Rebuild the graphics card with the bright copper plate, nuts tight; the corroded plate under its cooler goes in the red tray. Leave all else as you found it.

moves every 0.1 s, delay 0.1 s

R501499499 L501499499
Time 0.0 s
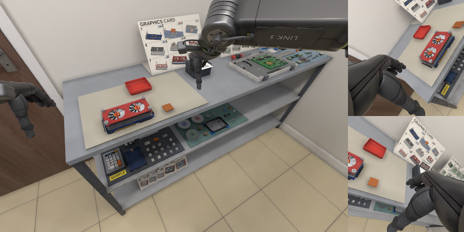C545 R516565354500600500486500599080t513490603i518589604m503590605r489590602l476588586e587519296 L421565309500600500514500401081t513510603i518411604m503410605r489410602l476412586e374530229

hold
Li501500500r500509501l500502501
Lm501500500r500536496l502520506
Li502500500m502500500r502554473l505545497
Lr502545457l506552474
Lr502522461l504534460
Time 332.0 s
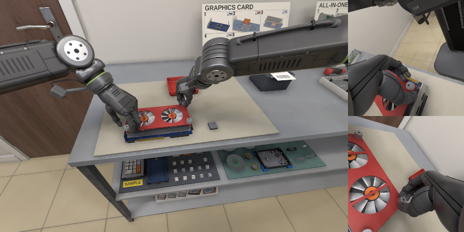C545 R507582343500600498459502591008t511529604i520550605m506551605r492534552l483533547e586517295 L466581317500600500409500541031t513483604i520439605m505439605r492466555l482468550e394537276

R500499500502566499500t505510497r500500498e436471505
R501499499501565499500t506507499i499497499m499495499r500500498l500500498e425466496
R501498499501562499500t507508498i498496499m500497499r500500498e424468490
R500498499501555499500t508510497i498495498r500501498l500501498
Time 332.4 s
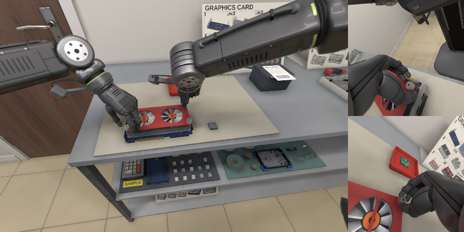C545 R507582343500600499529501596007t509529603i521549605m505549604r492534550l482533545e567508297 L466581317500600500409500541031t513483604i520439605m505439605r492466555l482468550e394537276

R500498499501538499500t508511496i498493497m500497498
R500498500501521500500m500498499
R500499500t509511496r499501499l500501500e489499499
hold
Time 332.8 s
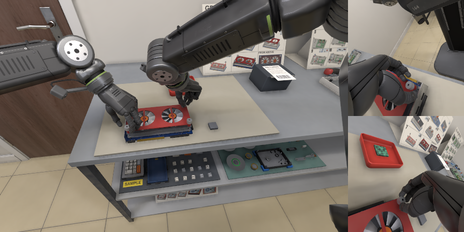C545 R508582343500600500571500571006t509530603i520549605m505548604r492534548l482534543e552503295 L466581317500600500409500541031t513483604i520439605m505439605r492466555l482468550e395537276

hold
hold
Rt510512496r500501499
hold
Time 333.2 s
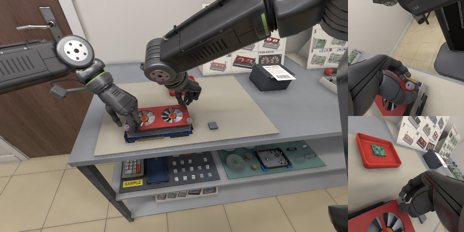C545 R508582343500600500573500569006t509529603i520549605m505548604r491536547l482535543e550503294 L466581317500600500409500541031t513483604i520439605m505439605r492466555l482468550e394537276

hold
L502500500
hold
hold
L501500499
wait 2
Rt505506499i499496499m500499500
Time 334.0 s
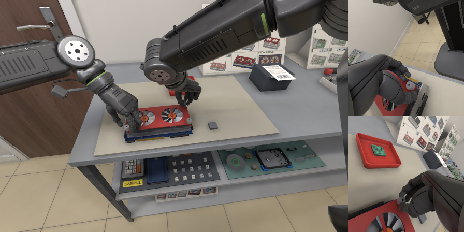C545 R508582343500600500573499569007t510529604i520549605m505548604r491536547l482535543e550503294 L466581317500600500409500541031t513483604i520439605m505439605r492466555l482468550e395537276

Rt500501500i500500501m500499500
Rt500499500i500501500m500501500
Rt501499500i500502500m500502500
Rt501498499i500502499m500503499
Rt501498500i500503500m500503500
Rt502491500i500509500m500509500r500499503l500499502
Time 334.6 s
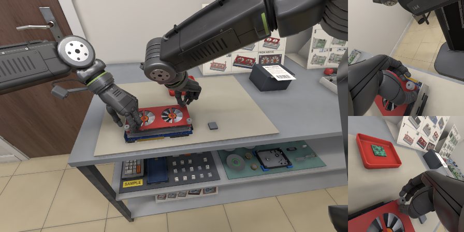C545 R508581343500600500573500569011t509527604i520551605m505550604r491536547l482535543e550503294 L466581317500600500409500541031t513483604i520439605m505439605r492466555l482468550e395537276

Rt503491501m500509501
Rt503494501r500498506l501498505
Rr500500504l500500503
Rr500500502l500500503
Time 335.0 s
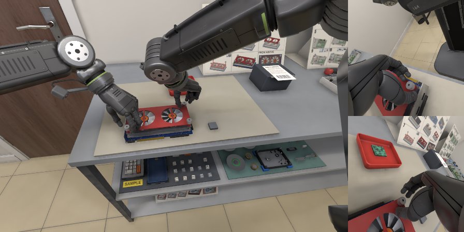C545 R507581343500600500572500569028t512518604i520560605m505559605r491534551l482533546e550503294 L466581317500600500409500541031t513483604i520439605m505439605r492466555l482468550e395537276

Rm500501500r500500502l500500501
R502499499l500500501
Rl500500501
Rr500500502
hold
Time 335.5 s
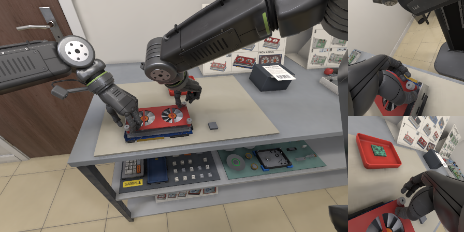C545 R508581343500600500572500569029t512518605i520560605m505561605r491534554l481534549e550503294 L466581317500600500409500541031t513483604i520439605m505439605r492466555l482468550e395537276

hold
R501490498 L500488499
R501480498500499500500t500497500i500503500m500503500 L499477498500498500500t500503500i500496500m500496500
R504474495500494500500t500491500i500509500m500508500 L497471496500490500500t500509500i500491500m500491500e494487489
R508473491500488500500t500486500i500514500m500513500e518484483 L493471494500479500500t500514500i500486500m500486500e487484479
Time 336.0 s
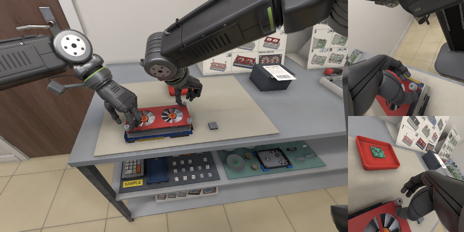C545 R508578342500600500572500569032t512517605i520562605m505562605r491534555l481534549e551502293 L466577316500600500408500539034t513484604i520438605m505438605r492466555l482468550e395536276

R514475485500478500500t500483500i499517500m500516500e531483478 L488475491500466500500t500517500i500483500m500483500e478483467
R519478480500469500500t500482500i499517500m500518500e546486476 L484478490500456500500t500518500i500482500m500482500e473484458
R524480476500461500500t500483498i500515499m500517500e562493474 L482480488500450500500t500516499i500485499m500484500e473485452
R527481473500456500500e576505475 L482480488500448500500e476486451
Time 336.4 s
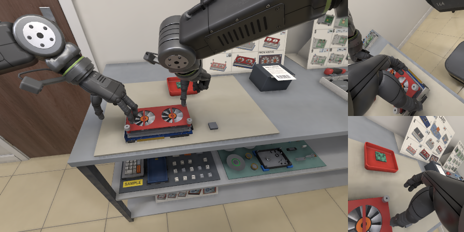C545 R512570338500600500552500585072t512497605i520582606m505581605r491534555l481534549e561496287 L462570314499600500400499502075t513504605i520416606m505417606r492466555l482468550e389530267

R528481471500453500500i500504499e587522478 L482481487500447499500e480486452
R529480470500451500500e590539481 L482481487500446499500
R529480470500451500500i500501500e588553482 L481481487500446499500
R530480470500452500500e578558478 L481481487500446499500
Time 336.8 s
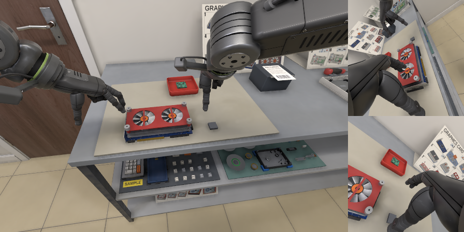C545 R521564329500600500502500600080t512489603i520589604m505590605r491534555l481534549e587501280 L455564311499600500416499445081t513511603i520411604m505410605r492466555l482468550e381526251

R529481472500454500500e564555475 L481481487500446500500
R526483474500458500500e549548475 L481482488500449500500e500489481
R518488482500470500500 L486487492501463500500e500495491
R510493490 L492493496501479500500
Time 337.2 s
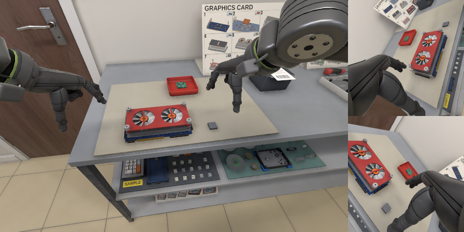C545 R530558321500600501453500588080t512489603i520588605m505590605r491534555l481534549e609518272 L449558307501600499460500408081t513511603i520411604m505410605r492466555l482468550e380521240

R503497496499493500500 L496497498
hold
hold
hold
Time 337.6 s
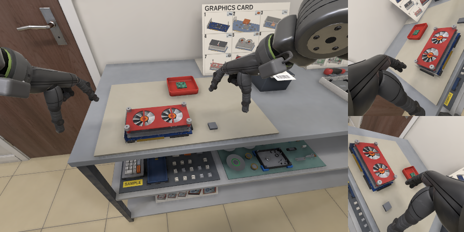C545 R531557319500600500445500583080t512489603i520588605m505590605r491534555l481534549e613523270 L447557306501600500472500404081t513511603i520411604m505410605r492466555l482468550e380521239

hold
hold
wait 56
R492506508500484500500t500507502i500498501m500497500l501499501
R483513517500468500500t500513502i500492501m500492500
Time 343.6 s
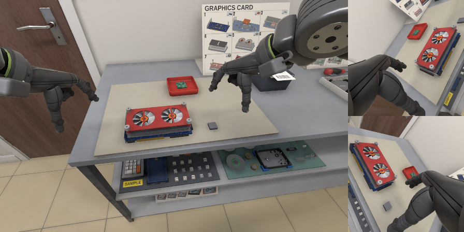C545 R531557319500600500445500583080t512489603i520588605m505590605r491534555l481534549e613523270 L447557306500600500472500404081t513511603i520411604m505410605r492466555l482468550e380521239

R476519525500455500500t500517501i500488500m500488500
R472522529500449501500i500489500m500488500
R470523530501446501500t500510499i500490499m500488500e472511545
R469523530501445502500t500511500i500488500m500488500e464513549
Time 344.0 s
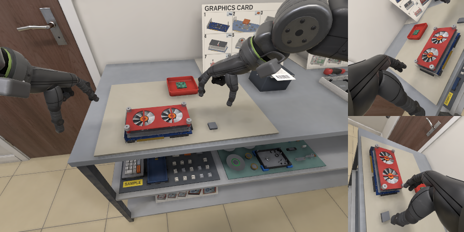C545 R525562326501600499416502554060t512505605i520576605m505578605r491534555l482533550e609525278 L447557306500600500472500404081t513511603i520411604m505410605r492466555l482468550e380521239

R469523530501444502500t500514500i500488500m500488500e457517552
R469523530500444502500t500512500i500488500m500488500e448521554
R469523529500445502500t500503500i500493500m500489500e441523552
R471522526500450502500t500502500i500495500m500495500e439522545
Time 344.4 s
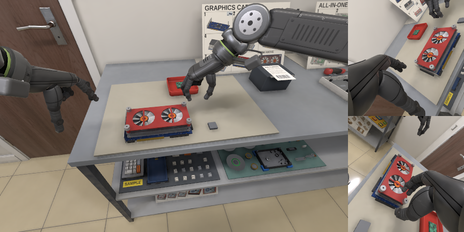C545 R515570336502600499400502495032t512519604i520563605m505564605r491534556l482533550e596530295 L447557306500600500472500404081t513511603i520411604m505410605r492466555l482468550e380521239

R479515517501464502500t500498500i500499500m501500500
Rt501505499i500498499m500499499r500500499
R496502502501492501500t500501500i500498500m500498500r500499500
Rt500502500i500499500m500499500
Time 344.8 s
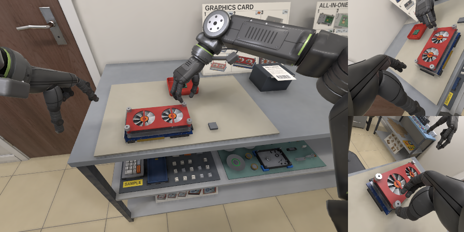C545 R508575342500600499412500452026t512520604i520558605m506559605r491534555l482533550e581535306 L448557306500600500472500404081t513511603i520411604m505410605r492466555l482468550e380521238

Rt500505499i500497500m500497499r500500499l500500499
Rt500501500i499500500m500499500r500501500l501500500
R501504500t501505499i500498499m500497499r500501499l500500499
R501511500t500499500i500500501m500501500r500500501l500500501
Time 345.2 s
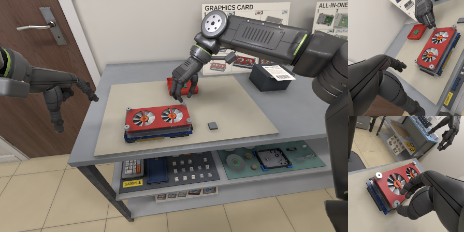C545 R508575343500600500413500450019t513524604i520556605m505556604r492534555l482533549e580536306 L447557306500600500472500404081t513511603i520411604m505410605r492466555l482468550e380521239

R501516500t500505499i500497500m500498500r500500499l500500499
R500517500t501508498i499495499m500497499r500500498l500500498
R500513499t500501501i500497500m500497501r500500501l500500501
Rt500500502i500497501m500497501r500500501l500500501
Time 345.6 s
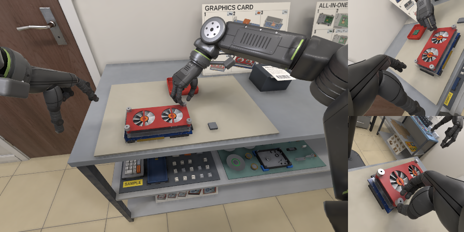C545 R508580343500600500413500450014t513527603i519554605m505555604r492534554l482533549e580538307 L447557306500600500472500404081t513511603i520411604m505410605r492466555l482468550e380521239

Rt499494502i501498501m500497501
Ri500495500m500496500
Ri500494500m500495500
Rm500497500
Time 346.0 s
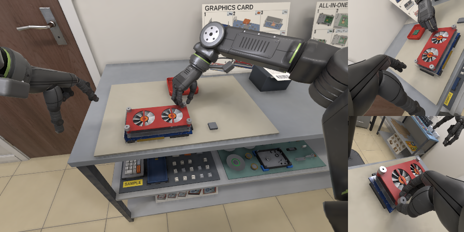C545 R508582343500600500413500450013t513525605i520550606m505551605r492534555l482533550e580539307 L447557306500600500472500404081t513511603i520411604m505410605r492466555l482468550e380521239

Rt501507499i500497499m500499499
Rt501512497i499496497m500497497r500500498l500500498
Rt501515496i499494497m500495497l501500498
Rr500500497
